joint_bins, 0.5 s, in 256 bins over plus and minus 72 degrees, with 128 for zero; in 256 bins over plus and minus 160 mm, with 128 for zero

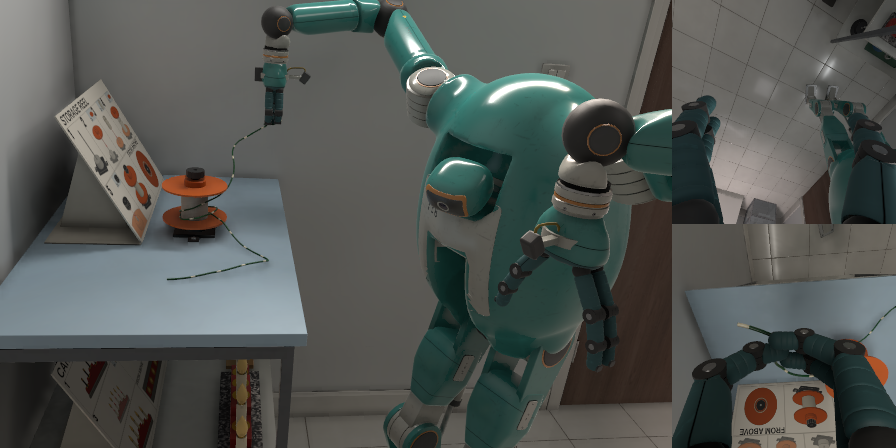R joints 72 130 -72 113 115 -83 -65, 240 -543 213, 0 1 -100, 41 91 1, 0, tips 0 -4 130, 12 -5 128, -12 3 132. L joints 62 103 -44 127 -72 89 -47, 314 364 190, 1 0 -100, 0 -100 0, 126, tips 0 75 145, 12 -74 147, -12 -74 147. Torso joints 489. Base. Camera 897 756 554, -52 -77 -37, -85 52 9

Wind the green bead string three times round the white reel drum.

125 99 132 73 117 114 104 1 128 128 128 128 128 128 128 128 128 128 128 128 128 128 128 128 255 128 128 128 128 128 128 128 128 128 128 128 128 128
